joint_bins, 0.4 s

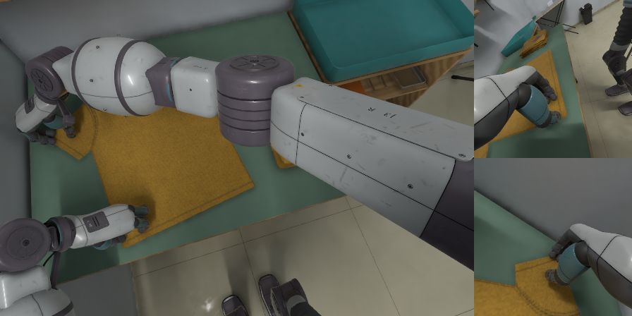R joints 70 -11 -80 38 82 -44 -43, 729 334 21, 5 0 -100, 18 98 1, 31, tips 21 32 153, 30 83 154, 6 83 154. L joints -1 25 2 119 61 -90 -64, 396 231 21, 1 -1 -100, -17 98 -1, 30, tips 21 -33 153, 30 -82 155, 6 -83 155. Torso joints 554. Base. Camera 212 43 721, 34 -17 -93, -41 -91 2

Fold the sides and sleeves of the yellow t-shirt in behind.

128 135 126 140 124 127 136 42 128 132 128 127 129 128 128 121 128 128 127 126 130 127 128 130 46 128 129 128 128 135 128 128 133 128 128 128 128 128
